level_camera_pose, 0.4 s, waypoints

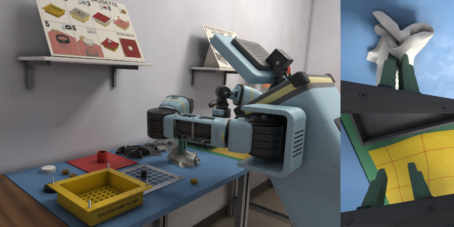R 284 307 1474, 1 100 0, 67 -1 74, 34. L 69 356 1227, 1 100 0, 61 0 79, 6. Base. Camera 410, 1 15 99, 100 -4 0
R571577619501600500567499574034 L517589557501600500561500579006 B500500500

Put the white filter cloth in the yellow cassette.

L516576554500600500561500579006
